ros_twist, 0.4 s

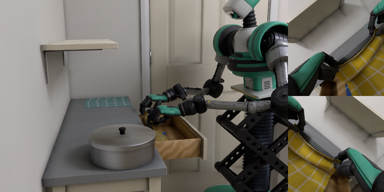R 562 -47 809, 57 12 -81, 80 17 58, 0, tips 19 57 116, 22 68 127, 4 61 126, -10 42 60, -22 41 54. L 565 164 812, 56 -11 -82, -80 18 -57, 0, tips 21 -57 116, 21 -68 127, 4 -60 126, -10 -40 66, -21 -39 60. Base. Camera 801 1386 1211, -16 -97 -21, -99 16 -2

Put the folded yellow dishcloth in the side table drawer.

right_twist: {linear: {x: -0.003, y: -0.005, z: -0.045}, angular: {x: -0.01, y: 0.01, z: 0.00}}
right_gripper: {position: 0.000}
right_thumb: {thumb_x: 0.000, thumb_y: 0.000, thumb_z: 0.000}
right_index: {index_x: 0.000, index_y: 0.000, index_z: 0.000}
right_middle: {middle_x: 0.000, middle_y: 0.000, middle_z: 0.000}
right_ring: {ring_x: 0.000, ring_y: 0.000, ring_z: 0.000}
right_little: {little_x: 0.000, little_y: 0.000, little_z: 0.000}
left_twist: {linear: {x: -0.009, y: -0.006, z: -0.049}, angular: {x: 0.02, y: 0.03, z: 0.00}}
left_gripper: {position: 0.000}
left_thumb: {thumb_x: 0.000, thumb_y: 0.000, thumb_z: 0.000}
left_index: {index_x: 0.000, index_y: 0.000, index_z: 0.000}
left_middle: {middle_x: 0.000, middle_y: 0.000, middle_z: 0.000}
left_ring: {ring_x: 0.000, ring_y: 0.000, ring_z: 0.000}
left_little: {little_x: 0.000, little_y: 0.000, little_z: 0.000}
cmd_vel: {linear: {x: 0.000, y: 0.000}, angular: {z: 0.000}}
